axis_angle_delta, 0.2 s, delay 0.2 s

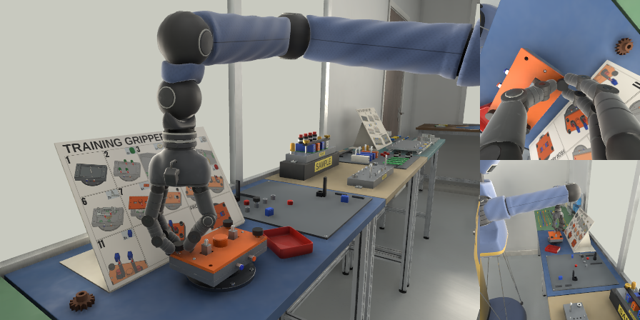R 619 252 80, 3 2 -100, 84 54 3, 10, tips 0 -16 176, 15 17 178, -15 15 177. Base. Camera 185 646 342, 59 -79 -19, -80 -60 -1

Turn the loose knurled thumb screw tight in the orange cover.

position: 0.0 0.1 0.1; rotation: 0.12 -0.10 -0.99 1.7; gripper: 1.1; thumb: 0.0 -0.2 0.0; index: 0.0 0.1 0.0; middle: 0.0 0.2 0.0
base: 0.0 0.0 0.0
